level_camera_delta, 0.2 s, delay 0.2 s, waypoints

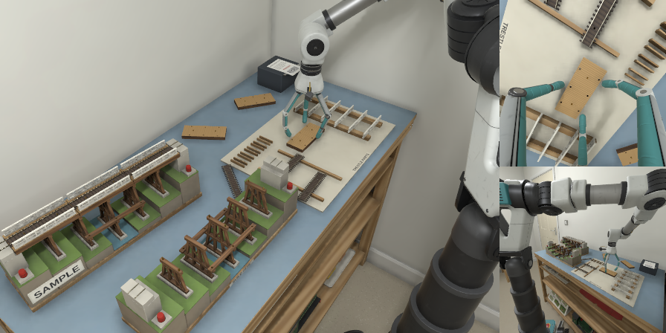R 174 779 1075, 0 100 0, -80 0 60, 88, tips 0 -49 200, 45 25 200, -44 25 200. Base. Camera 817, 0 66 75, 100 0 0

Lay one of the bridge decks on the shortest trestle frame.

R498509501500500500504t500498500i502501500m498501500 B500500500
